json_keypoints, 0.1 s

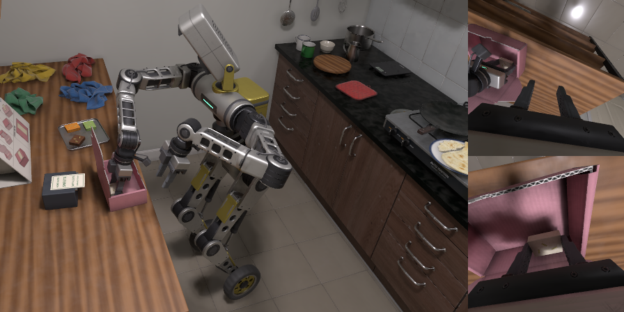R 516 38 54, 29 -4 -96, 13 99 0, 57. L 417 234 206, 36 -15 -92, 7 99 -14, 44. Base. Camera 875 1224 1141, -48 -64 -60, -84 54 8
{"right": {"points": [481.7, 42.1, 169.1, 510.9, -0.8, 54.1, 521.2, 76.0, 54.2]}, "left": {"points": [373.1, 252.7, 315.9, 419.0, 266.1, 201.2, 414.5, 202.6, 210.0]}, "base": [0.0, 0.0, 0.000]}

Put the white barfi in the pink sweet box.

{"right": {"points": [483.3, 40.5, 139.8, 513.4, -0.9, 25.1, 523.2, 72.2, 25.0]}, "left": {"points": [373.1, 252.4, 315.9, 419.0, 265.7, 201.3, 414.4, 202.2, 210.1]}}
